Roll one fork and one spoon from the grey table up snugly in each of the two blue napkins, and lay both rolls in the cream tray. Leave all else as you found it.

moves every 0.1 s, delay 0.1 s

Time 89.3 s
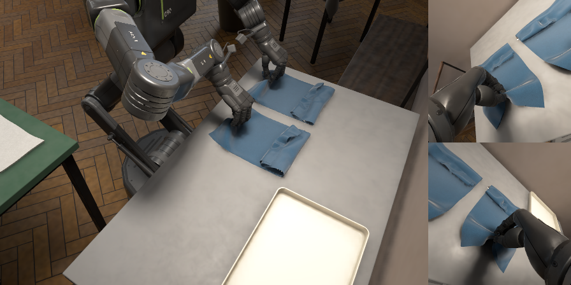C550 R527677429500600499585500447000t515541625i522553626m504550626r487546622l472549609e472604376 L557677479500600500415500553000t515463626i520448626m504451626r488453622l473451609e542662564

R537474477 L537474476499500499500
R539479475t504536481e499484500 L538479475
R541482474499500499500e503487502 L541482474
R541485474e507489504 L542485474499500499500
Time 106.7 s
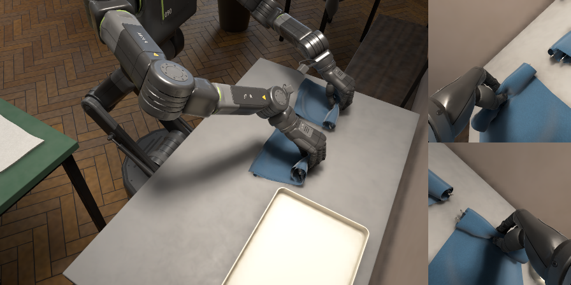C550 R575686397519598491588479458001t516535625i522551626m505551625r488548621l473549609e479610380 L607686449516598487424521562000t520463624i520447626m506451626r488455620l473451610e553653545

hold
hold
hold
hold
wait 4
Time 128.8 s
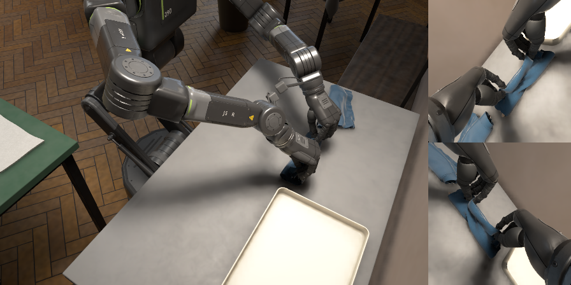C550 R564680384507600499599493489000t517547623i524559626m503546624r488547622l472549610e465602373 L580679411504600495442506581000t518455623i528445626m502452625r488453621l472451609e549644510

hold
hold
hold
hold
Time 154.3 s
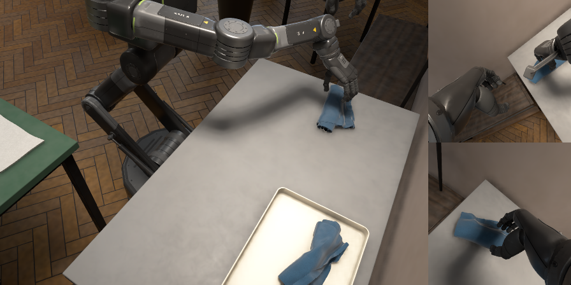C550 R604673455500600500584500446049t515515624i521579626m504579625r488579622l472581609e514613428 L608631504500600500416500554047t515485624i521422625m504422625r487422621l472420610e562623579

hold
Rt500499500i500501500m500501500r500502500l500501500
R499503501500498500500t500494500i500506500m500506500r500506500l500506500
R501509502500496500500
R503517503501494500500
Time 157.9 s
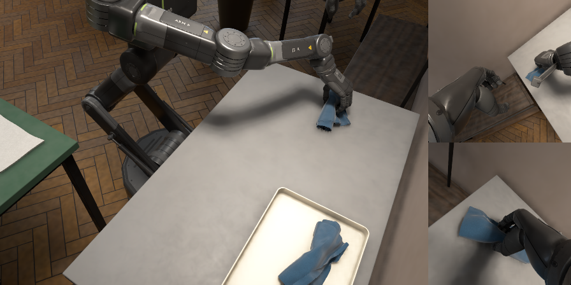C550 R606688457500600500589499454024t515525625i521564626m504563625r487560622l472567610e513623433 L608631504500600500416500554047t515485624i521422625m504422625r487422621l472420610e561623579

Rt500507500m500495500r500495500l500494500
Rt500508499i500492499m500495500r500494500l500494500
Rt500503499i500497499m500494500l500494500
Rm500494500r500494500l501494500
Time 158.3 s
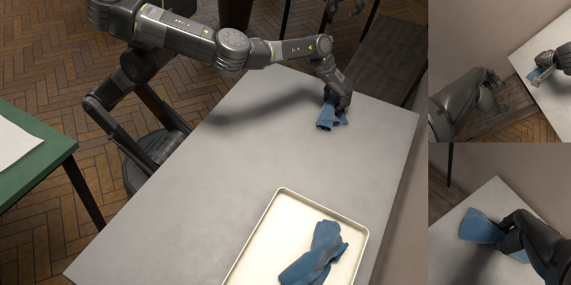C550 R606687457501600500589499454019t515526625i521561627m504558626r487554622l472559610e513623433 L608631504500600500416500554047t515485624i521422625m504422625r487422621l472420610e561623579

Rm500494500r500493499l501494500
Rm500494499l500494500
Rm500496499l500494500
Rt501515497i500492498m500497498r500501500l500498499
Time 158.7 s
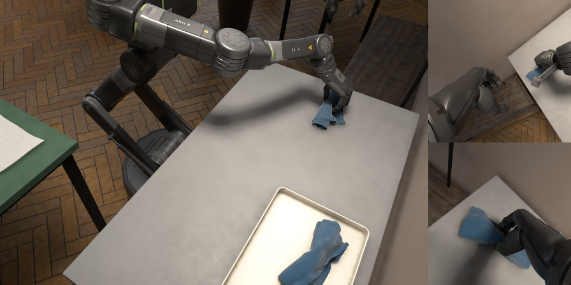C550 R606687457500600500589499454018t515524625i521561626m504553626r487549622l472552610e513623433 L608631504500600500416500554047t515485624i521422625m504422625r487422621l472420610e562623579

Rt502528492i500485495m500494497
Rt504539485i499479492m501491495
Rt503537484m501490495r501499499
Rt503531486i499481492r501497499l500499500
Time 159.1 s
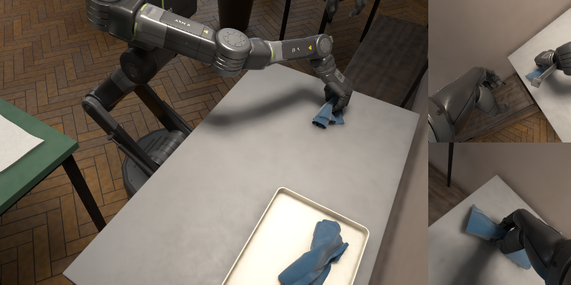C550 R606688457500600500589500454003t517537623i519557625m504552625r487551622l472552609e513623433 L608631504500600500416500554047t515485624i521422625m504422625r487422621l472420610e562623579

R499496499
R499491499i500480492m501490496l500498500
R497480495r500498500
R494470490m500489495r500498500l500498500
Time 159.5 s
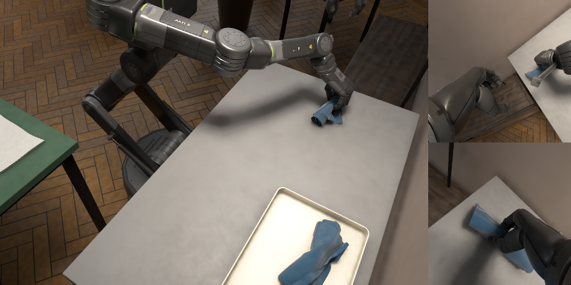C550 R606686457500600500589500454001t518538622i516557625m505552625r488549622l472551609e513623433 L608631504500600500416500554047t515485624i521422625m504422625r487422621l472420610e562623579

R490461480t501527487i504480492r500498500
R485458473e492478463
R480461464t501528487e487479456
R475468458501500501500m503490495e482483454
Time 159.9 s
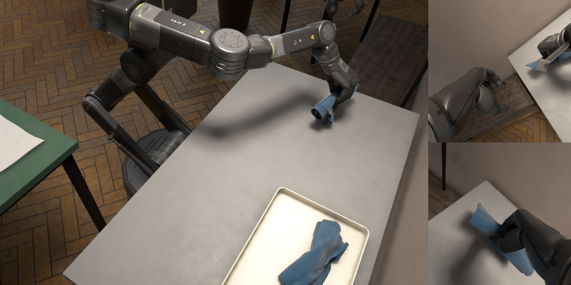C550 R602671448501600500589499454000t518538622i516556625m502550625r487548622l472550609e511616421 L608630504500600500416500554047t515485624i521422625m504422625r487422621l472420610e561623579

R471479454501500502500e476490454
R469487452501500502500i504479491e472493456
R467495452501500502500e469497458
R466498451501500502500e467499460
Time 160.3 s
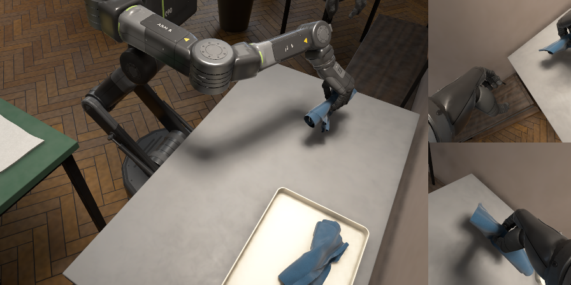C550 R589664427499600501589501454000t519539622i516556626m504551626r487548622l472550609e499611397 L608630504500600500416500554047t515485624i521422625m504422625r487422621l472420610e561623579

R466499452501500502500e465499464
R466500451501501503500e463499467
R466500452e462497470
R466501452502500502500
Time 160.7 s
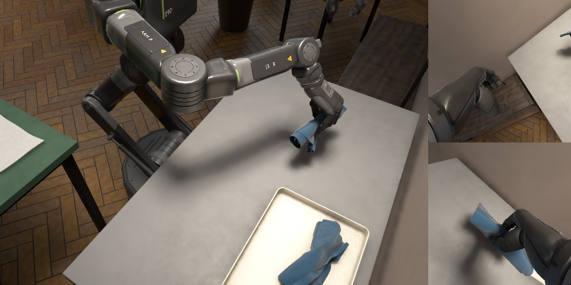C550 R576664408496600502588504453000t519539622i516556625m504551626r487548622l472550609e484611383 L608631504500600500416500554047t515485624i521422625m504422625r487422621l472420610e561623579

R467499452501500502500
R466500451501500502500
R466500452501500502500
R466500452501501502500
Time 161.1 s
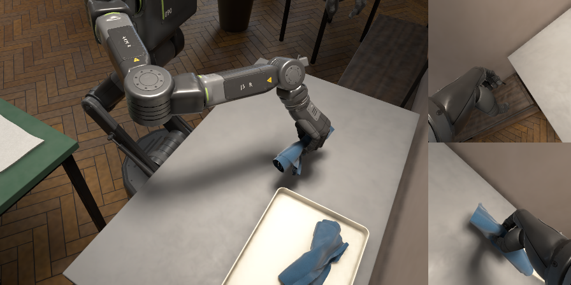C550 R562665388494600504588507454000t519539622i516556625m504551626r487548622l472550609e467611374 L608630504500600500416500554047t515485624i521422625m504422625r487422621l472420610e561623579

R467500453501501502500e464494487
R466500452501500502500
R466499452501500502500
R467500453501500502500
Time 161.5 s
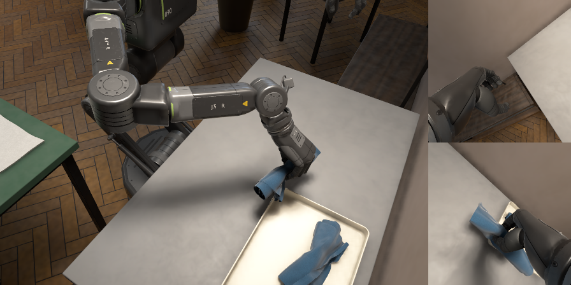C550 R549665369491599505588510453000t519539622i516556625m504551626r487548622l472550609e453609369 L608630504500600500416500554047t515485624i521422625m504422625r487422621l472420610e561623579

R468501452501501502500
R469503452501501502500
R476510458
R486519464500500501500e497504500
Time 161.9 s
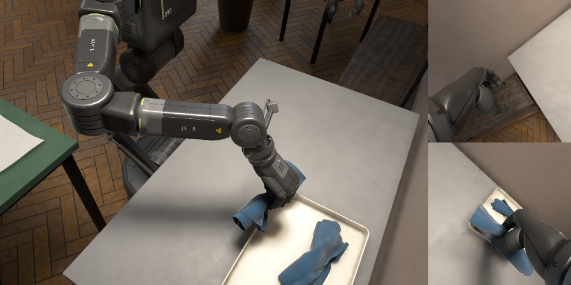C550 R537668350489599507587513453000t519539622i516556625m504551626r487548622l472550609e443610368 L608630504500600500416500554047t515485624i521422625m504422625r487422621l472420610e561623579

R500526474e509507502
R510529483499500499500e517510503
R516526489498500496500
R518519490496500493500
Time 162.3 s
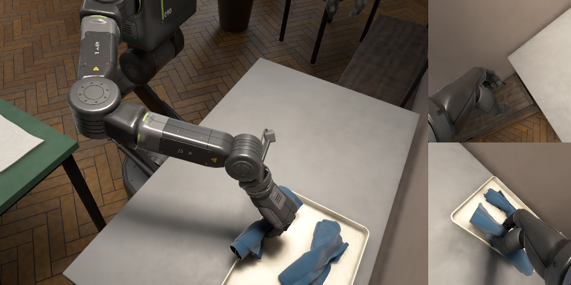C550 R540679341490599506587512453000t519539622i516556626m504551626r487548622l472550609e448613369 L608631504500600500416500554047t515485624i521422625m504422625r487422621l472420610e561624579

R517515490494500490500
R515511491492501487500
R511508493492501485500
R507505495492500486500
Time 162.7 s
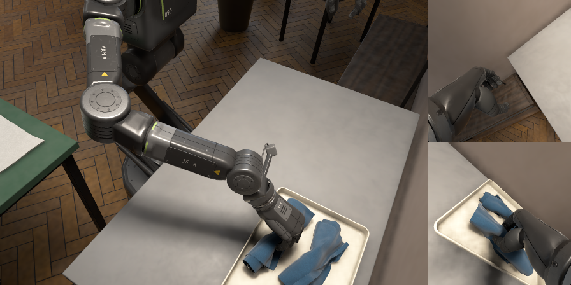C550 R546684337504600498588496452000t519539622i516556626m504551626r487548622l472550609e450617370 L608630504500600500416500554047t515485624i521422625m504422625r487422621l472420610e561623579

R504503497494500489500
R502502499496500492500
R501500500498500495500
hold
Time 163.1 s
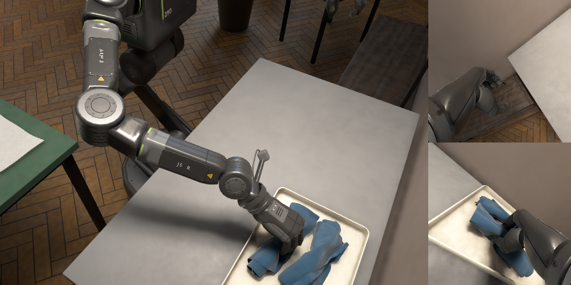C550 R549686336518598491586480453000t519539622i516556626m504551626r487548622l472550609e446620370 L608630504500600500416500554047t515485624i521422625m504422625r487422621l472420610e561623579

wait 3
R500499501
hold
R500500501
hold
hold
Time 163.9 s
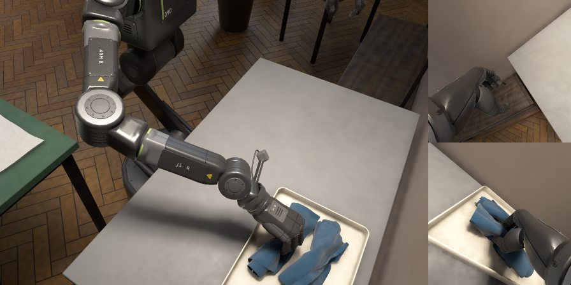C550 R549686336519598491586479453000t520539622i516556626m504551626r487548622l472550609e446621370 L608630504500600500416500554047t515485624i521422625m504422625r487422621l472420610e561624579

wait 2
R501499500
R504498498499499500500
R507498496499498500500
R509499494500497500500
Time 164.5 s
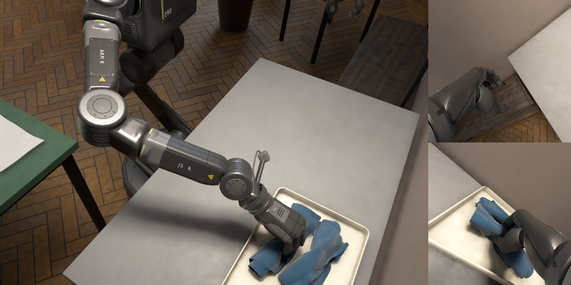C550 R550686335519598490586479454000t520539622i516556626m504551626r487548622l472550609e447621370 L608630504500600500416500554047t515485624i521422625m504422625r487422621l472420610e561624579

R511499493500497500500
R511498492500496500500
R512498492500496500500
R511498492500497500500
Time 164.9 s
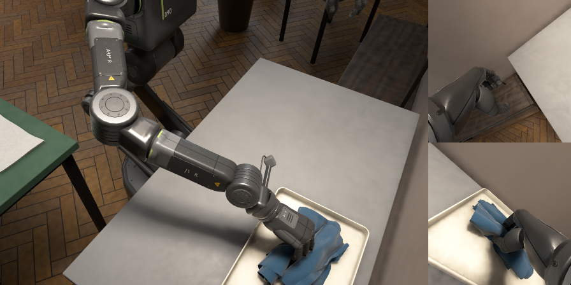C550 R555686332519598492589480459000t520539622i516556626m504551626r487547622l472550609e455621372 L608630504500600500416500554047t515485624i521422625m504422625r487422621l472420610e561624579

R511498493499497500500
R509498493499497499500
R507499495
R505499497500499500500
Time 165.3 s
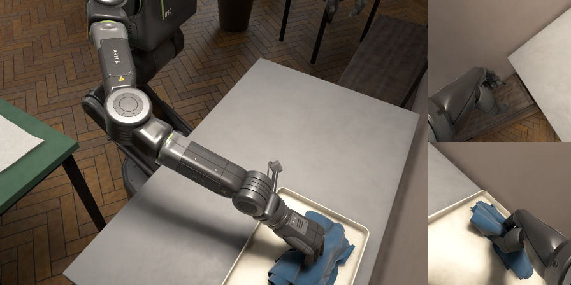C550 R559686329520598492590479463000t520539622i516556626m504551626r487547622l472550609e460623374 L608630504500600500416500554047t515485624i521422625m504422625r487422621l472420610e561623579

hold
hold
hold
hold
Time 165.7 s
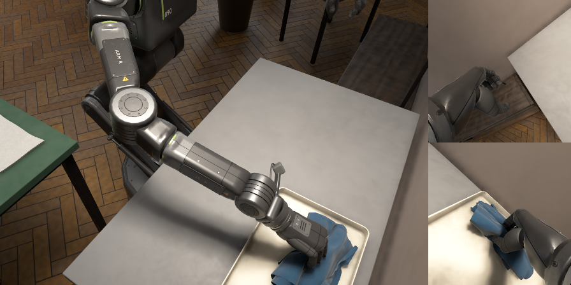C550 R560686328519598492591479463000t520539622i516556626m504551626r487547622l472550609e462623374 L608630504500600500416500554047t515485624i521422625m504422625r487422621l472420610e561623579

hold
hold
hold
hold
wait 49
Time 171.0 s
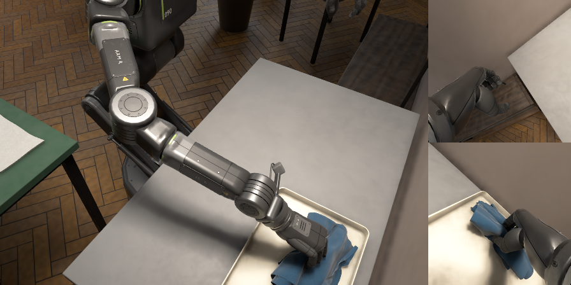C550 R560686328519598492591479463000t520539622i516556626m504551626r487547622l472550609e462623374 L608630504500600500416500554047t515485624i521422625m504422625r487422621l472420610e561623579

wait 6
R502498500
R504498498
R508497495
R509498494
R509498496500500499500
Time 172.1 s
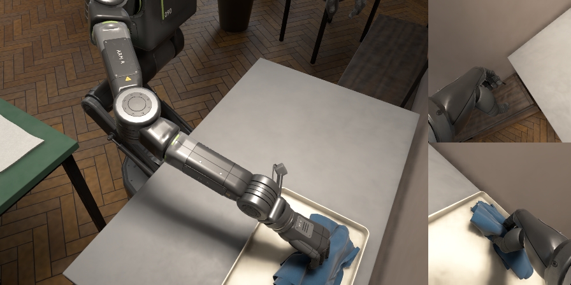C550 R562686327519598492591479463000t520539622i516556626m504551626r487547622l472550609e466624377 L608630504500600500416500554047t515485624i521422625m504422625r487422621l472420610e561623579

R505498498
R502498499
hold
hold
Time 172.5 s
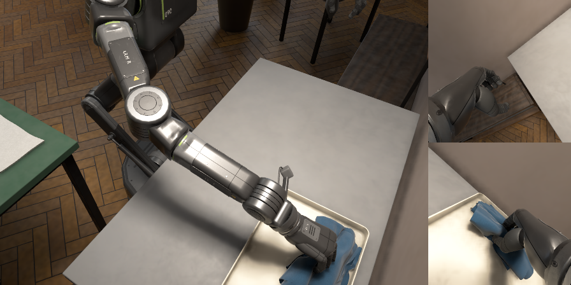C550 R565686326520598492590479463000t520539622i516556626m504551626r487547622l472550609e469625378 L608630504500600500416500554047t515485624i521422625m504422625r487422621l472420610e561623579

hold
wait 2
R499497501
hold
hold
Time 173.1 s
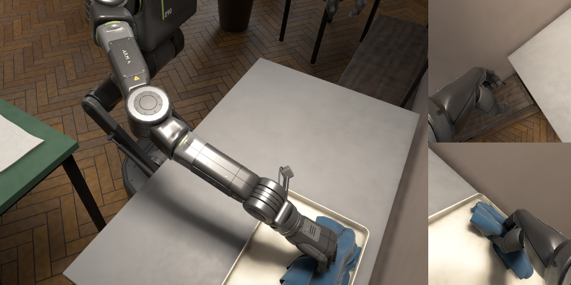C550 R565685326520598492590479463000t520539622i516556626m504551626r487547622l472550609e469625378 L608630504500600500416500554047t515485624i521422625m504422625r487422621l472420610e561623579

R499498500
hold
hold
hold
hold
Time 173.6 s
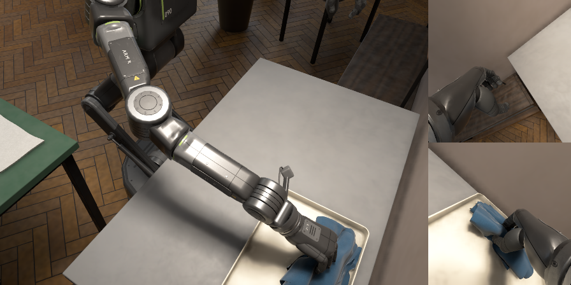C550 R565685326520598492590479463000t520539622i516556626m504551626r487547622l472550609e469625378 L608630504500600500416500554047t515485624i521422625m504422625r487422621l472420610e561623579

R498498501500500501500
R498498502501500502500t499521491i504483493m500494496r499504500l499503501
R497497502501500503500t497501499i504499499m499511501r499516501l498514502
R497497502501500503500t495482502i503514500m500521501r499526501l500526501
R497497502501500502500t494477502i501520500m500524500r501526500
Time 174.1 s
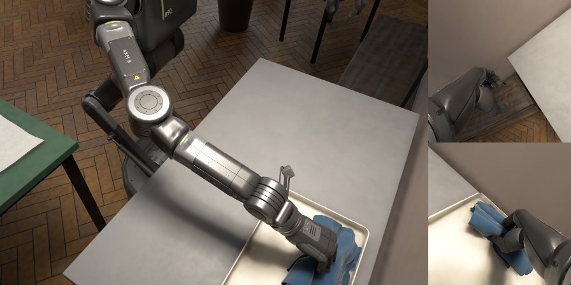C550 R564685326517598493591482463004t520538623i520558626m504556626r486556623l470558611e470624378 L608630504500600500416500554047t515485624i521422625m504422625r487422621l472420610e561623579

R497498502501500502500t496475501i501521499r501516499
R497498502501500503500t499488500i501511499m500509499r501508499l502507498
R497498501501500503500t500497500i500503500l501505499
R498498501501500503500
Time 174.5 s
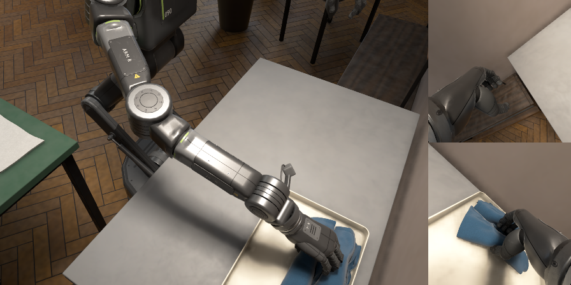C550 R563685326514599494591485462049t515514624i521579625m504576626r487577622l472576610e470623378 L608630504500600500416500554047t515485624i521422625m504422625r487422621l472420610e561623579

R497498502501500503500t500502500
R497498502501500502500i500499500
R497498502501500502500
R497498502501500503500
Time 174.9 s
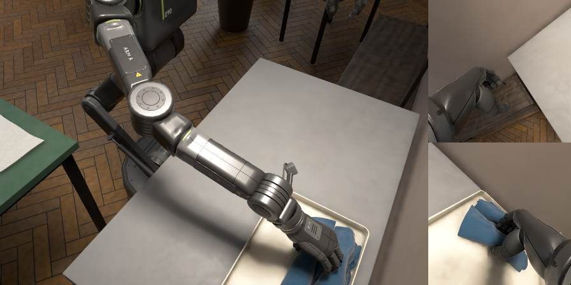C550 R562684327510599496592489462047t515516624i521578626m504578625r488578622l473580610e471622378 L608630504500600500416500554047t515485624i521422625m504422625r487422621l472420610e561623579

R498497502501500503500
R498495501e503493500
R499492501
R498485500
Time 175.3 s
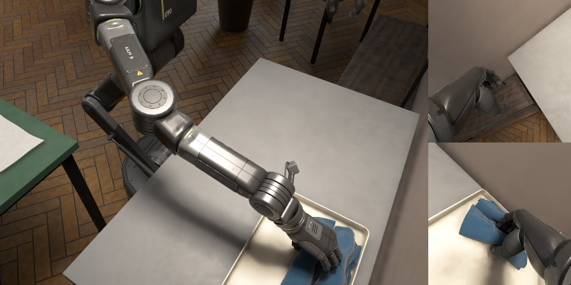C550 R561684327507600497592493462047t515516624i521578626m504578625r488578622l473580610e472621378 L608630504500600500416500554047t515485624i521422625m504422625r487422621l472420610e561623579

R499477501
R499465501
R497457503
R489454511500501500500
